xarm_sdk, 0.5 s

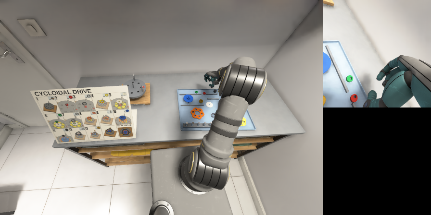R 530 -187 117, 0 0 -100, 96 28 0, 14, tips 14 20 90, 14 57 91, 5 37 62. Base. Head -6 57. Camera 10 151 690, 55 -6 -83, -10 -99 0
arm.set_servo_cartesian([530.1, -187.4, 116.6, -179.9, -0.2, 106.5])
arm.set_gripper_position(152)
arm.move_thumb(13.7, 19.7, 90.2)
arm.move_index(14.3, 57.0, 91.3)
arm.move_middle(4.7, 36.5, 62.3)
base.move(0.0, 0.0, 0.0)
head.move(-5.9, 56.6)

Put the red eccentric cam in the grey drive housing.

arm.set_servo_cartesian([541.7, -198.4, 92.6, -179.9, -0.2, 108.1])
arm.set_gripper_position(133)
arm.move_thumb(13.8, 21.6, 90.6)
arm.move_index(13.7, 57.1, 91.4)
arm.move_middle(5.2, 36.6, 61.4)
base.move(0.1, -0.1, 0.0)
